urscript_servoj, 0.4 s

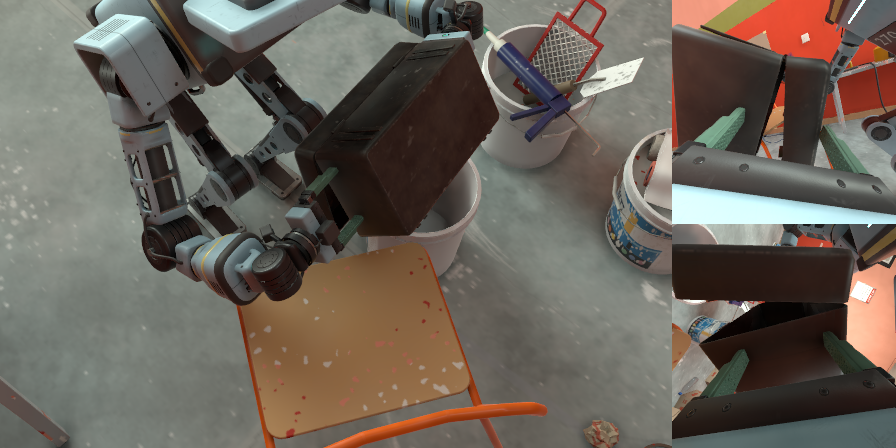R joints 76 22 -10 98 111 -91 0, 539 -115 742, -18 97 -13, -58 0 82, 105. L joints 26 27 25 114 -50 84 -107, 406 280 662, 22 -96 14, -81 -26 -52, 104. Torso joints 132. Camera 1070 -650 1975, -35 34 -87, 71 71 -1
servoj([1.3243, 0.3884, -0.1812, 1.7033, 1.9454, -1.5800, 0.0049]) # right
rq_move(12) # right
servoj([0.4541, 0.4763, 0.4343, 1.9905, -0.8794, 1.4692, -1.8616]) # left
rq_move(13) # left
set_torso([0.132])

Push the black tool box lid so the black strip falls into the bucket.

servoj([1.3072, 0.3564, -0.1912, 1.7347, 1.9287, -1.5570, -0.0604]) # right
servoj([0.5747, 0.5086, 0.3585, 1.9440, -0.9451, 1.5769, -2.0396]) # left
rq_move(12) # left
